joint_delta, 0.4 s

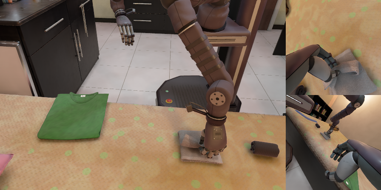R joints 13 59 39 100 3 37 -96, 480 88 220, -9 28 -96, -31 90 30, 45, tips 15 12 140, 21 72 141, 4 72 140, -12 73 136, -27 75 121. L joints 37 66 -61 103 -79 -38 120, 190 695 47, 0 -44 -90, 0 -90 44, 2, tips 16 -32 140, 21 -49 142, 4 -48 141, -13 -43 136, -28 -45 121. Torso joints 409. Camera 434 1229 690, -2 -80 -59, -100 3 0

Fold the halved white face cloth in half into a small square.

R500500500500500500500501t500500500i500501500m500500500l500500500 L510510508485506503501498t504458479i496526486m500514493r500500500l500500500
